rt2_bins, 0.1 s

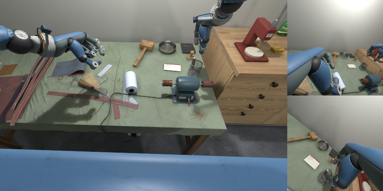R 850 -301 265, 2 -12 -99, 100 1 2, 60, tips 26 32 198, 36 118 200, 7 118 200, -22 118 194. L 671 233 291, 0 -71 -71, -100 0 0, 26, tips 29 -39 176, 30 -111 179, 11 -70 119, -18 -64 106. Camera 98 5 740, 61 2 -79, 3 -100 0

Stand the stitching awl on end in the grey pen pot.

1 128 128 128 128 128 128 155 128 128 128 128 128 128 128 128 128 128 128 128 128 128 128 128 128 128 213 128 128 128 128 128 128 128 128 128 128 128 128
